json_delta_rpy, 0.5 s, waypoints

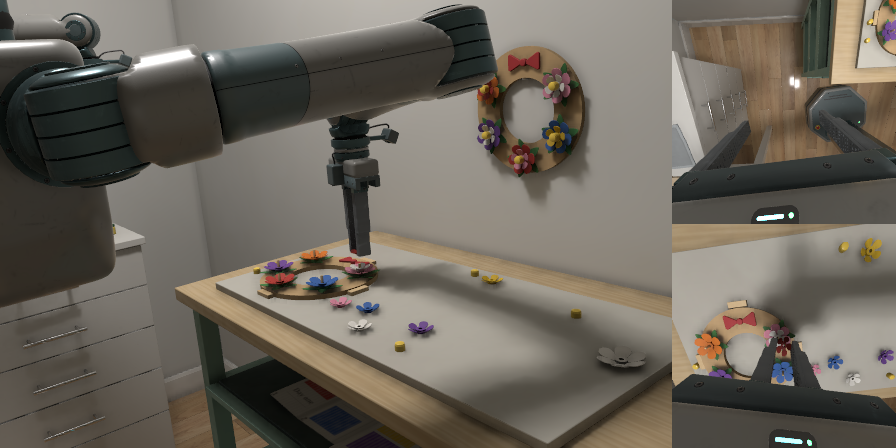R 585 -68 85, -1 -1 -100, -37 -93 1, 26. L 353 475 274, 0 0 -100, 0 -100 0, 128. Base. Camera -174 -881 401, 64 73 -23, 74 -67 -9

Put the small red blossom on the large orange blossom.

{"right": {"position": {"x": 19.1, "y": 139.1, "z": -2.9}, "rotation": {"roll": 0.4, "pitch": -0.3, "yaw": 0.0}, "grip": 0.19}, "left": {"position": {"x": 0.0, "y": -0.3, "z": -0.2}}, "base": {"forward": 0.0, "left": 0.1, "turn_left": 0.0}}
